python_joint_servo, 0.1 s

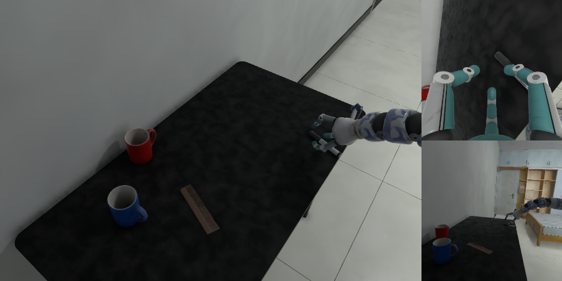R joints -10 -4 31 31 43 -18 -157, 660 -134 57, 66 26 -71, -66 -26 -71, 51, tips 0 -34 147, 29 17 147, -29 17 146. Torso joints 645. Camera 49 470 833, 65 -23 -72, -32 -95 1
arm.servo_j([-0.176, -0.071, 0.537, 0.542, 0.755, -0.307, -2.732])
arm.gripper.move(0.051)
arm.move_thumb(0.000, -0.034, 0.147)
arm.move_index(0.029, 0.017, 0.147)
arm.move_middle(-0.029, 0.017, 0.146)
torso.move(0.645)

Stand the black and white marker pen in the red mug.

arm.servo_j([-0.082, -0.072, 0.546, 0.554, 0.805, -0.305, -2.786])
arm.move_middle(-0.028, 0.016, 0.146)
